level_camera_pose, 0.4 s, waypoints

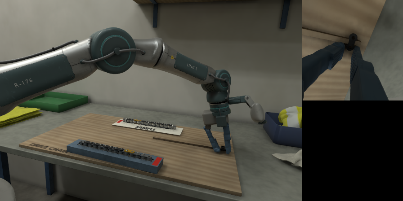R 281 317 669, 23 97 -8, 93 -25 -28, 18. Base. Camera 345, 1 22 98, 100 -5 0
R570579417523597492593475472018 B500500500

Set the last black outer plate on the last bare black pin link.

R571580417524597492593475472013
